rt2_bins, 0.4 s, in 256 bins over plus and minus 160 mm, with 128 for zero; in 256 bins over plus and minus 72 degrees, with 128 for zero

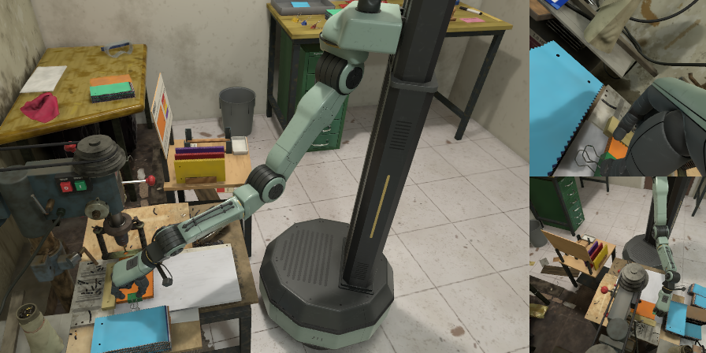R 599 521 514, 14 -5 -99, 90 43 10, 16, tips 19 32 149, 20 82 150, 8 53 89, -13 48 80. Base. Camera 60 1142 1561, 16 -77 -62, -97 -23 3

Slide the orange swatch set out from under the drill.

0 127 127 110 128 128 128 220 128 128 128 128 128 128 128 128 128 128 128 128 128 128 128
